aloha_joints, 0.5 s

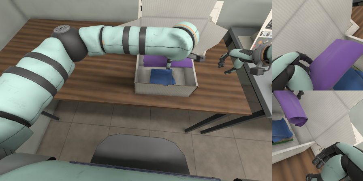R joints 55 96 -55 121 91 -50 40, 466 -318 188, 0 0 -100, 92 38 0, 22, tips 13 22 104, 18 57 105, 4 57 105. L joints 89 18 -69 96 84 -118 130, 481 -87 192, 1 0 -100, -100 0 -1, 43, tips 14 -5 97, 12 -84 100, 6 -37 53. Torso joints 241. Base. Head 6 54. Camera 130 5 568, 47 6 -88, 10 -100 -1
[1.545, 0.319, -1.199, 1.673, 1.466, -2.065, 2.272, 0.53, 0.014, -0.005, 0.097, 0.012, -0.084, 0.100, 0.006, -0.037, 0.053, 0.963, 1.674, -0.952, 2.117, 1.580, -0.881, 0.701, 0.28, 0.013, 0.022, 0.104, 0.018, 0.057, 0.105, 0.004, 0.057, 0.105, 0.241, 0.000, 0.000, 0.000, 0.098, 0.949]

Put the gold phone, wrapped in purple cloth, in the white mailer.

[1.479, 0.262, -1.254, 1.617, 1.338, -1.988, 2.250, 0.35, 0.013, -0.014, 0.095, 0.013, -0.067, 0.100, 0.006, -0.037, 0.053, 0.963, 1.674, -0.952, 2.118, 1.580, -0.881, 0.701, 0.27, 0.013, 0.022, 0.104, 0.018, 0.057, 0.105, 0.004, 0.057, 0.105, 0.242, 0.000, 0.000, 0.000, 0.099, 0.948]
